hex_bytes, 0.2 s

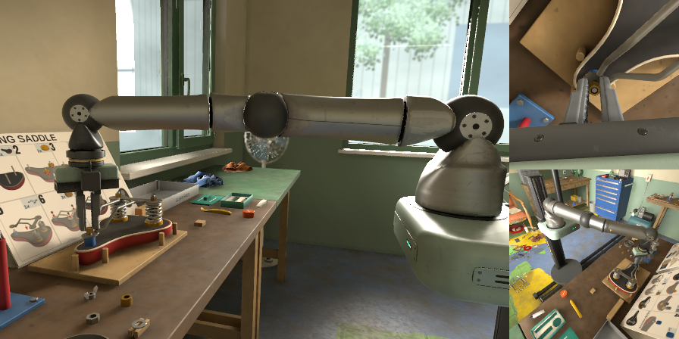R -335 219 651, 0 100 0, 80 0 60, 12. Base. Camera 313, 0 15 99, 100 -3 0

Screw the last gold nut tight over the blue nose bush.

7FE8168017F8808CCAEC1800800800
